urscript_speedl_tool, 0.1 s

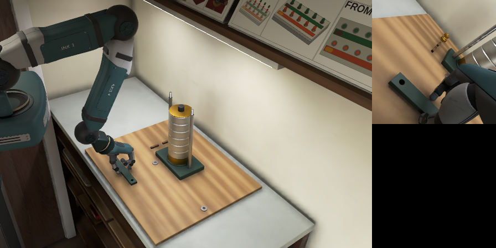R -194 901 1001, 4 100 -5, 82 0 58, 15, tips 15 26 124, 15 70 126, 6 43 74. Base. Camera 928, 2 57 82, 100 -3 0

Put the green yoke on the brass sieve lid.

speedl(in_tool([0.000, 0.000, 0.000, 0.00, 0.00, 0.00]), a=5)
rq_move(223)
set_thumb([0.004, 0.014, -0.008])
set_index([0.003, -0.014, -0.006])
set_middle([0.000, 0.000, -0.011])
set_base([0.000, 0.000, 0.00])
